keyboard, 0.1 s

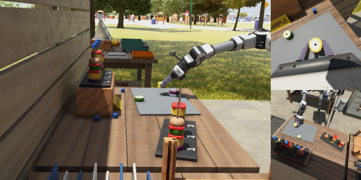R 151 336 1383, -69 71 13, 19 0 98, 42. Base. Camera 403, 1 26 97, 100 -3 0

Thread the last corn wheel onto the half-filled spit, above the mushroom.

> d1 r9 s15 x6
